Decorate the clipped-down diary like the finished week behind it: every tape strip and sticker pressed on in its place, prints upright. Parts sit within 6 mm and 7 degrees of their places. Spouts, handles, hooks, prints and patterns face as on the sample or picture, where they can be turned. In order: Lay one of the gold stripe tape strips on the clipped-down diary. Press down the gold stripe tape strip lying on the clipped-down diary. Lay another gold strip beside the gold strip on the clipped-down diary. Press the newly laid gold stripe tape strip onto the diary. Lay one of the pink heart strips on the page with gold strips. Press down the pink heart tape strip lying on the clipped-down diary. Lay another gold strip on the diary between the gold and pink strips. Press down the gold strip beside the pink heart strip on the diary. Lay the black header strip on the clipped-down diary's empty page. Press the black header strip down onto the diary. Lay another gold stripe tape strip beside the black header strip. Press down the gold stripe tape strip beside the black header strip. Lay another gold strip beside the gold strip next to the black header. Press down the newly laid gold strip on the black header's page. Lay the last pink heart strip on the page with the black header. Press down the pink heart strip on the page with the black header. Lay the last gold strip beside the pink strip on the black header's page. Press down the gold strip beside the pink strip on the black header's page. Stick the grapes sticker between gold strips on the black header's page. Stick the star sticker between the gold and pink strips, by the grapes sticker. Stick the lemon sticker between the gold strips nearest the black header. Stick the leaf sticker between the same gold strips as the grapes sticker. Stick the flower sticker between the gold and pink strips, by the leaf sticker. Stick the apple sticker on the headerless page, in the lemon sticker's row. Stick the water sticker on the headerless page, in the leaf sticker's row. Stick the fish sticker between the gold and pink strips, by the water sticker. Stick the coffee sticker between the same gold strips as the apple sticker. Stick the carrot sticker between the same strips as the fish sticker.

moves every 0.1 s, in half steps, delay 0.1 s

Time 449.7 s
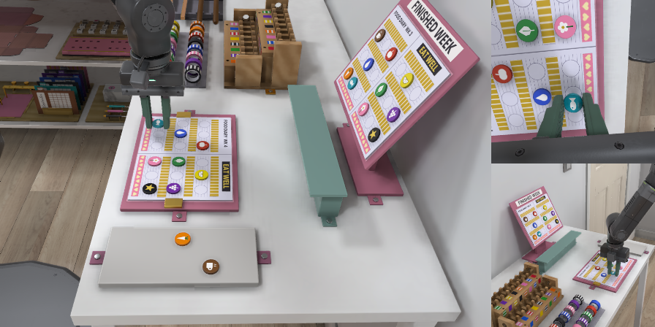C542 R469634425500600500400500497023e429492419

hold
hold
R498510498
R498520498
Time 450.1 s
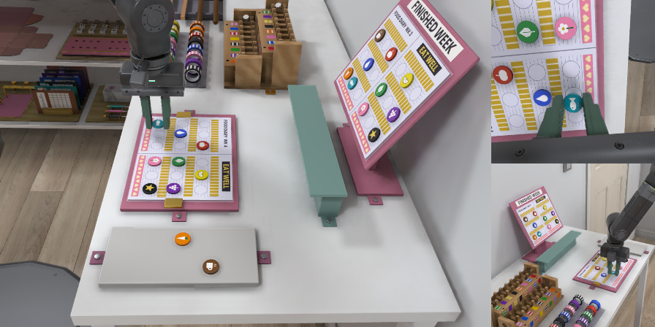C542 R469634424500600500400500497023e429491418

R498522500
R498516500500500500513
R498508500
hold
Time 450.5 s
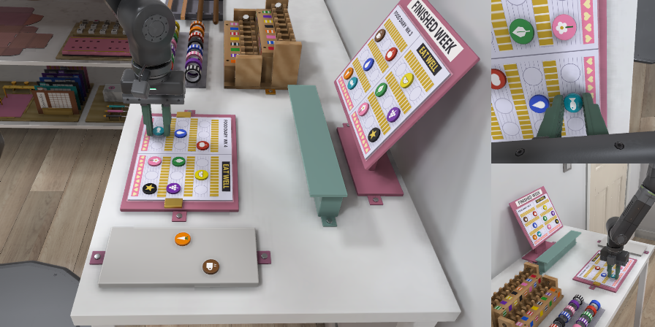C542 R469638424500600500400500497023e432494420

hold
R498496498
R500490498
R502482498
